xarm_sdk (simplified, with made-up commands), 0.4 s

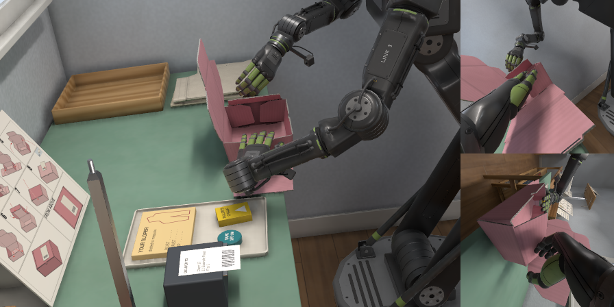R 444 -120 890, 80 -4 -61, 4 100 0, 43, tips 15 18 125, 20 76 126, 4 75 125, -12 77 121, -27 79 109. L 417 166 778, -11 -53 -84, 19 82 -54, 30, tips 55 -104 74, 26 -146 94, 4 -153 102, -17 -145 97, -40 -130 75. Base. Camera 416 1632 1598, 5 -89 -46, -99 1 -14
right.set_servo_cartesian([444.1, -119.7, 890.4, -179.9, 52.8, 177.6])
right.set_gripper_position(379)
right.move_thumb(14.7, 17.9, 124.6)
right.move_index(20.3, 76.3, 125.6)
right.move_middle(4.0, 75.2, 125.3)
right.move_ring(-12.5, 76.6, 121.4)
right.move_little(-27.2, 78.5, 109.3)
left.set_servo_cartesian([417.3, 165.9, 778.2, -147.1, 0.6, 167.4])
left.set_gripper_position(270)
left.move_thumb(54.9, -104.0, 74.2)
left.move_index(26.1, -145.8, 93.9)
left.move_middle(4.1, -153.0, 101.9)
left.move_ring(-17.3, -145.1, 97.2)
left.move_little(-39.7, -129.8, 75.2)
base.move(0.0, 0.0, 0.0)

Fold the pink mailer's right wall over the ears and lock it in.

right.set_servo_cartesian([444.1, -119.4, 890.0, -179.8, 52.7, 177.6])
right.set_gripper_position(393)
right.move_thumb(14.7, 18.3, 124.8)
right.move_index(21.0, 78.9, 126.3)
right.move_middle(4.0, 75.4, 125.3)
right.move_ring(-12.5, 76.4, 121.3)
right.move_little(-27.2, 79.1, 109.1)
left.set_servo_cartesian([421.3, 165.9, 766.3, -148.6, 0.7, 167.9])
left.set_gripper_position(249)
left.move_thumb(55.0, -103.9, 74.2)
left.move_index(27.2, -140.6, 99.1)
left.move_middle(4.0, -153.1, 101.9)
left.move_ring(-17.2, -145.1, 97.4)
left.move_little(-44.9, -128.9, 74.1)
base.move(-0.1, 0.0, 0.0)
